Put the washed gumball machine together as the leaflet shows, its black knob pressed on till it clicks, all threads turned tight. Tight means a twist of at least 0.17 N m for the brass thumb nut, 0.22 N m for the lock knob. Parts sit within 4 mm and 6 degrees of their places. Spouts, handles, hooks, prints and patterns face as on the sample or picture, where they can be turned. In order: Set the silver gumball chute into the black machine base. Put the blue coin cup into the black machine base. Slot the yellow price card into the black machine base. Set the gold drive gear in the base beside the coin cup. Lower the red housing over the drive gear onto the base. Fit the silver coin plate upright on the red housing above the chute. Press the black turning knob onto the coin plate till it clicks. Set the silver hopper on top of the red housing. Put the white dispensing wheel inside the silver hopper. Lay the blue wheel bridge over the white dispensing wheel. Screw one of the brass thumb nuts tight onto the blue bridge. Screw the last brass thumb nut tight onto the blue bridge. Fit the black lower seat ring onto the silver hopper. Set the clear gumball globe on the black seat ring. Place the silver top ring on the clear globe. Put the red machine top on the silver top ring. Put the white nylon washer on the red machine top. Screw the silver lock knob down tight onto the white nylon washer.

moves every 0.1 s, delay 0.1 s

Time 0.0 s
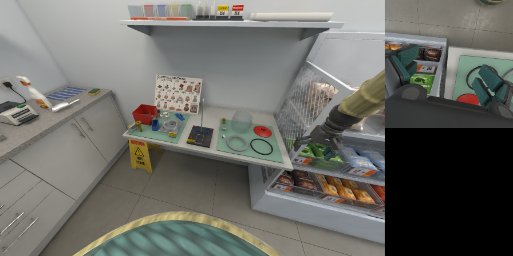C541 R645630352500600499409500542112e590483291 E525541

hold
R500497500
R500492500e500492500
R500484500e500484501
R499477500e500478500
R499473500e499476498
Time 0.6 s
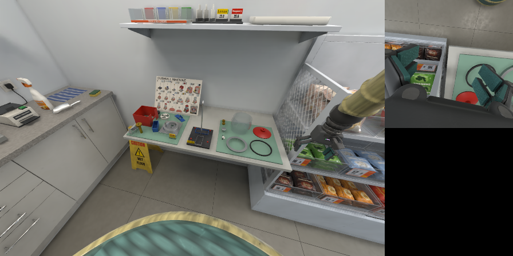C541 R645629352500600499409500542112e590484291 E525541

R500474500e499476498
R500476500e499478499
R500479500e500480500
R500481500e500480500
R499481500e501480501
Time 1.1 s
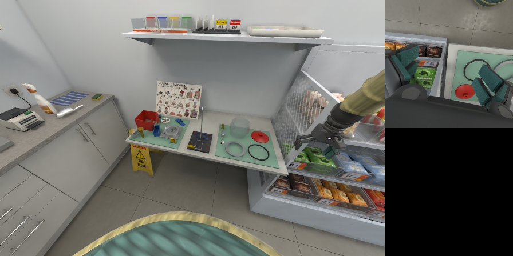C541 R645627352500600499409500542112e590483290 E525541

R499480500e500479500
R500479500e500479500
R500483499e501481502
R500491500e502488503
hold
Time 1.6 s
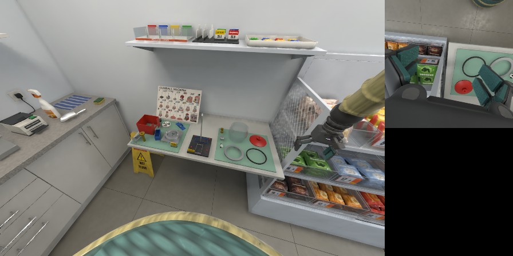C541 R645629352500600499409500542112e590483291 E525541

hold
hold
hold
hold
R498500502501500500500
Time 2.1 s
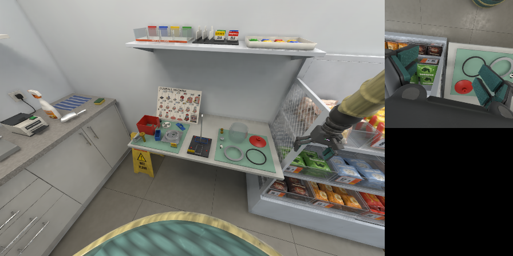C541 R645629352500600499409500542112e590483291 E525541

R494503506502501501500
R490506511504502502500
R485509516507504503500
R480511522509505504500
R476511527511506504500e513504498
